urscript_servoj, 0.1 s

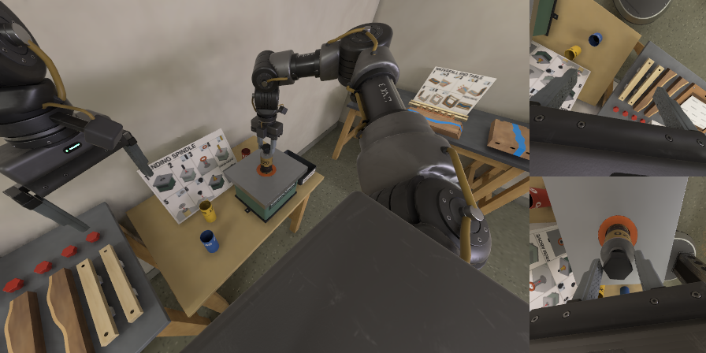R joints 112 48 -121 94 -75 13 26, 535 -415 325, 0 0 -100, -96 -30 0, 46. L joints 151 2 -122 110 -40 48 -132, 404 29 543, 0 0 -100, -42 91 0, 110. Torso joints 810. Base. Camera 110 -51 783, 51 -42 -75, -64 -77 0
servoj([1.9503, 0.8386, -2.1129, 1.6348, -1.3013, 0.2351, 0.4597]) # right
rq_move(147) # right
servoj([2.6397, 0.0350, -2.1249, 1.9230, -0.6927, 0.8420, -2.3086]) # left
rq_move(0) # left
set_torso([0.810])
set_base([0.000, 0.000, 0.0000])

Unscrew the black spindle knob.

servoj([1.9567, 0.8365, -2.1257, 1.6356, -1.2921, 0.2391, 0.9498]) # right
servoj([2.6404, 0.0350, -2.1249, 1.9224, -0.6930, 0.8428, -2.3090]) # left
set_base([0.000, 0.000, -0.0001])
